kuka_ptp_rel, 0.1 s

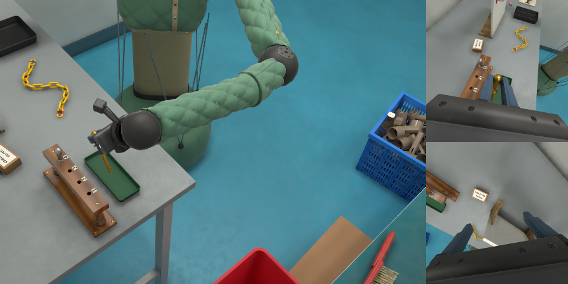R joints 119 68 -102 96 -78 104 -152, 734 -540 322, 0 0 -100, 0 -100 0, 110. L joints 88 14 -77 68 128 -87 -77, 848 -151 230, -45 -57 -69, -74 66 -6, 18. Torso joints 556. Camera 1606 14 1166, -62 11 -77, 4 99 10

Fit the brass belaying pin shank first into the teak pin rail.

L: PTP_REL {A1 -0.78, A2 -1.14, A3 1.46, A4 -3.18, A5 1.81, A6 -0.86, A7 -0.41}
L: GRIP(0.0)
